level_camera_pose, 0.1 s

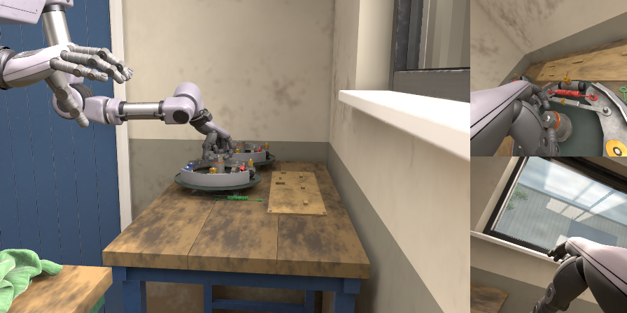R -214 36 698, 72 67 18, 69 -68 -25, 96, tips 15 -12 123, 26 105 124, 5 106 125, -16 106 122, -40 102 103. L -52 262 1292, -1 100 -1, -73 -1 -68, 20, tips 15 -22 108, 23 -70 109, 5 -43 74, -11 -40 66, -27 -37 59. Base. Camera 346, 0 19 98, 100 0 0
R447509424572567518569432475096t500500500i500500500m500500500r500500500l500500500 L487565573499600499427499432020t500500500i500500500m500500500r500500500l500500500 B500500500

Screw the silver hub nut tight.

L487566573498600500470500405020i501500500r500500499l500500499
